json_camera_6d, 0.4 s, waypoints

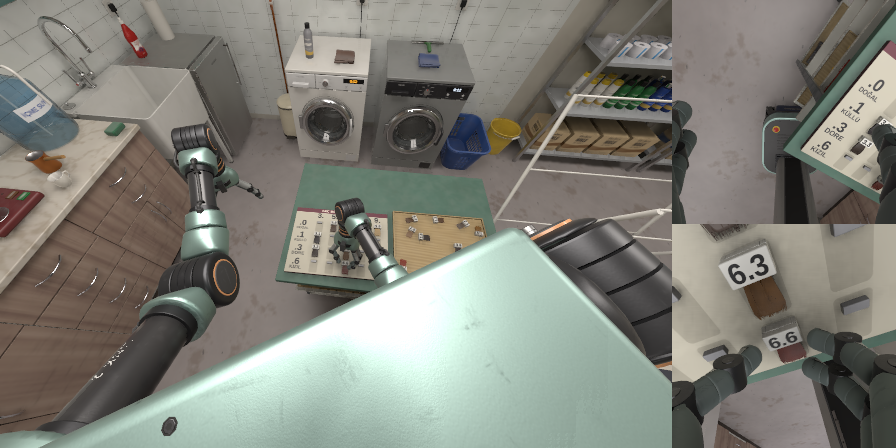R 33 140 820, -3 76 64, 92 27 -27, 31, tips 0 -25 145, 12 25 147, -12 21 146. L -313 -66 704, 0 50 87, 91 -35 20, 126, tips 0 75 145, 12 -74 147, -12 -74 147. Base. Head -24 60. Camera 829, 0 -50 -87
{"right": {"position": [0.033, 0.140, 0.820], "rotation": [0.383, -0.585, 0.715, 0.923, 0.269, -0.274], "gripper": 0.031, "thumb": [0.000, -0.025, 0.145], "index": [0.012, 0.025, 0.147], "middle": [-0.012, 0.021, 0.146]}, "left": {"position": [-0.313, -0.066, 0.704], "rotation": [-0.409, -0.791, 0.456, 0.913, -0.354, 0.204], "gripper": 0.126, "thumb": [0.000, 0.075, 0.145], "index": [0.012, -0.074, 0.147], "middle": [-0.012, -0.074, 0.147]}, "base": [0.000, 0.000, 0.000], "head": [-0.419, 1.048]}

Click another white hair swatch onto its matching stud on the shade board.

{"right": {"position": [0.053, 0.140, 0.810], "rotation": [0.390, -0.585, 0.711, 0.921, 0.258, -0.293], "gripper": 0.034, "thumb": [0.000, -0.026, 0.145], "index": [0.012, 0.025, 0.147], "middle": [-0.012, 0.024, 0.146]}, "left": {"position": [-0.313, -0.066, 0.704], "rotation": [-0.408, -0.791, 0.456, 0.913, -0.354, 0.204], "gripper": 0.126, "thumb": [0.000, 0.075, 0.145], "index": [0.012, -0.074, 0.147], "middle": [-0.012, -0.074, 0.147]}, "base": [0.000, 0.000, 0.000], "head": [-0.419, 1.048]}
